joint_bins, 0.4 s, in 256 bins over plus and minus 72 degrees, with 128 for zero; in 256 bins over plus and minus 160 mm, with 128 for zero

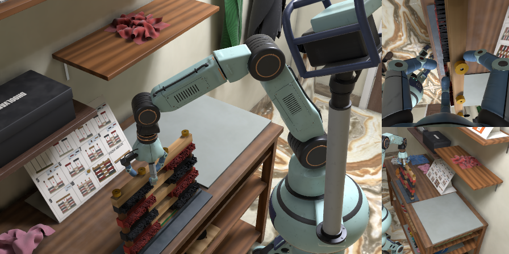R joints -19 17 93 -3 62 84, 467 160 286, 2 1 -100, 43 -90 0, 52, tips 0 -26 132, 44 20 139, -23 14 132. Torso joints 285. Base. Camera 191 1180 1289, 11 -78 -61, -99 -14 -1

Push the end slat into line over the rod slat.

128 128 128 128 128 128 67 128 128 128 116 123 124 128 128 128 128 128 128 128
